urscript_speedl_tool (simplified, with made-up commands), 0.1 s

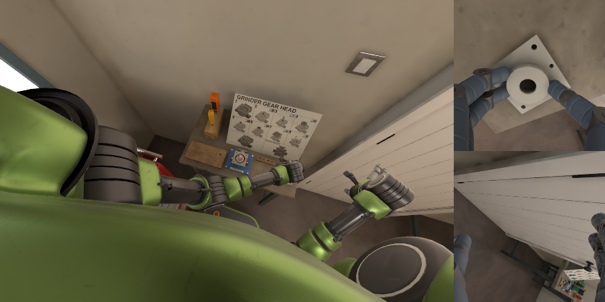R 543 676 171, 59 64 48, 50 -77 41, 126, tips 0 -75 146, 12 74 147, -12 74 147. L 316 892 250, 0 100 0, 77 0 64, 38, tips 0 27 145, 12 -28 146, -12 -28 147. Base. Head 20 66. Camera 918, 0 91 41, 100 0 0

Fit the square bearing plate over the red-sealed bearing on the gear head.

right: speedl(in_tool([0.000, 0.000, 0.000, 0.00, 0.00, 0.00]), a=5)
right: rq_move(0)
right: set_thumb([0.000, 0.000, 0.000])
right: set_index([0.000, 0.000, 0.000])
right: set_middle([0.000, 0.000, 0.000])
left: speedl(in_tool([0.016, -0.007, -0.053, 0.02, 0.01, -0.16]), a=5)
left: rq_move(208)
left: set_thumb([0.000, 0.000, 0.000])
left: set_index([0.000, 0.000, 0.000])
left: set_middle([0.000, 0.000, 0.000])
set_base([0.000, 0.000, 0.00])
set_head([0.00, 0.00])
